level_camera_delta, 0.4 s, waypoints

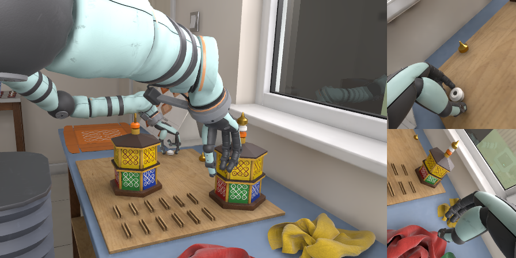R 51 206 552, 0 100 0, 65 0 76, 23, tips 12 21 105, 18 57 105, 4 57 105. L -72 392 1200, 4 97 -25, -98 0 -17, 19, tips 13 -17 104, 13 -61 105, 6 -36 62. Base. Camera 415, 1 25 97, 100 -3 0

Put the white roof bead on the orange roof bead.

R500500500500500500501t500500500i500500500m500500500 L500501500500500500491t500494500i500508500m500500500 B500500500
